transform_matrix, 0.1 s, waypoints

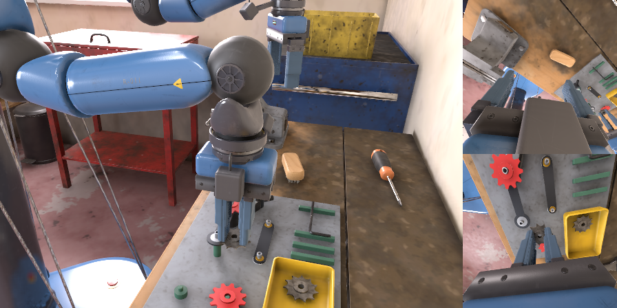R 486 -329 879, -1 0 -100, 98 -21 -1, 20. L 574 47 1003, 0 0 -100, 29 -96 0, 94. Base. Camera 491 -740 1202, -3 90 -45, 100 4 2
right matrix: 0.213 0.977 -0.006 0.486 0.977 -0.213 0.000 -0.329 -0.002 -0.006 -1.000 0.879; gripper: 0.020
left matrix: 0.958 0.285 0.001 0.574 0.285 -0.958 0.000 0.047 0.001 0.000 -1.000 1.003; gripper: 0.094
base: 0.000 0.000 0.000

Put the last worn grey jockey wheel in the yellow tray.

right matrix: 0.210 0.978 -0.003 0.552 0.978 -0.210 -0.002 -0.404 -0.002 -0.002 -1.000 0.865; gripper: 0.000
left matrix: 0.958 0.285 0.000 0.574 0.285 -0.958 0.001 0.046 0.000 -0.001 -1.000 1.003
